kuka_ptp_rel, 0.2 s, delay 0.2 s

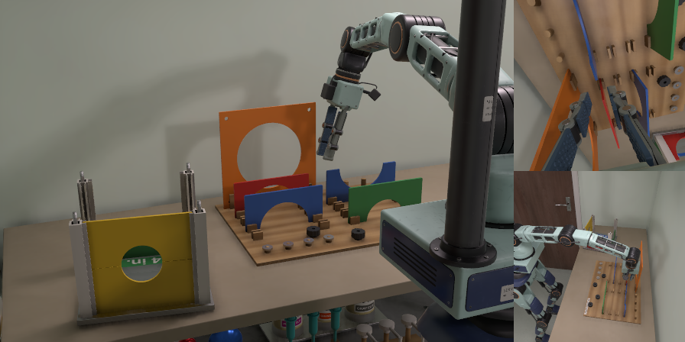R joints 11 73 6 32 11 78 80, 723 -29 160, 0 28 -96, -100 2 0, 30. Torso joints 438. Base. Camera -794 673 696, 89 -30 -33, -33 -94 -2

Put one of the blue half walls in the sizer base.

PTP_REL {A1 0.02, A2 -0.12, A3 0.01, A4 0.21, A5 0.01, A6 -0.10, A7 -0.03}
SET_base({forward -0.1, left -13.7, turn_left -0.01})
